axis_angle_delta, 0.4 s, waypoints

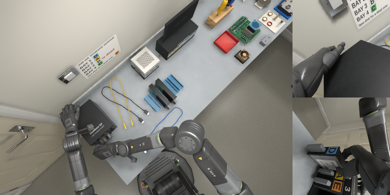R 511 173 107, 59 15 -79, -17 98 6, 21, tips 15 32 124, 24 68 125, 7 69 125, -10 43 56, -22 42 51. L 735 202 107, 30 -14 -94, -95 1 -30, 0, tips 65 -96 80, 23 -80 105, 5 -84 111, -13 -78 106, -32 -69 91. Base. Camera 420 -52 1069, 19 -12 -97, -54 -84 0

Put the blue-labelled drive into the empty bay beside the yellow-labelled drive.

right position: 0.3 0.3 0.0; rotation: -0.84 0.11 0.54 0.1; gripper: 2.7; thumb: 0.0 -0.3 -0.1; index: -0.1 0.3 -0.1; middle: 0.0 0.3 0.0; ring: 0.0 0.0 0.0; little: 0.1 -0.2 0.2
left position: 0.0 0.0 0.0; rotation: -0.32 -0.56 -0.76 0.7; thumb: 0.0 0.0 0.0; index: 0.0 0.0 0.0; middle: 0.0 0.1 0.0; ring: 0.0 0.1 0.0; little: 0.0 0.0 0.0
base: 0.0 0.1 0.0
